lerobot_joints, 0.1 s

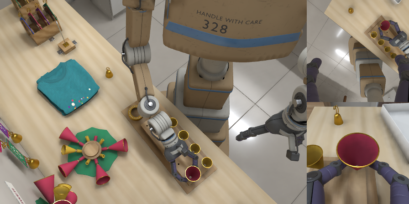R joints 4 6 -22 74 -22 -19 91, 432 -65 64, 60 56 -58, 68 -73 0, 34, tips 0 -25 146, 0 25 147. L joints 124 2 -110 83 -76 36 -101, 400 92 426, 0 0 -100, 0 -100 0, 126, tips 0 75 146, 0 -74 147. Torso joints 633. Base. Camera 658 -201 1130, -43 -2 -90, -9 100 2
{"right_j1.pos": 3.6, "right_j2.pos": 6.1, "right_j3.pos": -21.9, "right_j4.pos": 74.4, "right_j5.pos": -22.5, "right_j6.pos": -18.9, "right_j7.pos": 90.8, "right_grip.pos": 27, "right_thumb_x.pos": 0.0, "right_thumb_y.pos": -25.1, "right_thumb_z.pos": 146.2, "right_index_x.pos": 0.0, "right_index_y.pos": 25.0, "right_index_z.pos": 146.7, "left_j1.pos": 124.0, "left_j2.pos": 1.9, "left_j3.pos": -110.0, "left_j4.pos": 82.6, "left_j5.pos": -76.3, "left_j6.pos": 35.8, "left_j7.pos": -101.0, "left_grip.pos": 100, "left_thumb_x.pos": 0.0, "left_thumb_y.pos": 74.5, "left_thumb_z.pos": 146.0, "left_index_x.pos": 0.0, "left_index_y.pos": -74.0, "left_index_z.pos": 146.6, "t1.pos": 633.3, "forward.pos": 0.0, "left.pos": 0.0, "turn_left.pos": 0.0}

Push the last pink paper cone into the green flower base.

{"right_j1.pos": 3.9, "right_j2.pos": 5.9, "right_j3.pos": -22.0, "right_j4.pos": 73.8, "right_j5.pos": -22.3, "right_j6.pos": -18.8, "right_j7.pos": 90.6, "right_grip.pos": 26, "right_thumb_x.pos": 0.0, "right_thumb_y.pos": -25.5, "right_thumb_z.pos": 145.7, "right_index_x.pos": 0.0, "right_index_y.pos": 25.2, "right_index_z.pos": 146.4, "left_j1.pos": 124.0, "left_j2.pos": 2.0, "left_j3.pos": -109.9, "left_j4.pos": 82.6, "left_j5.pos": -76.3, "left_j6.pos": 35.8, "left_j7.pos": -101.0, "left_grip.pos": 100, "left_thumb_x.pos": 0.0, "left_thumb_y.pos": 74.5, "left_thumb_z.pos": 146.0, "left_index_x.pos": 0.0, "left_index_y.pos": -74.0, "left_index_z.pos": 146.6, "t1.pos": 633.3, "forward.pos": 0.0, "left.pos": 0.0, "turn_left.pos": 0.0}
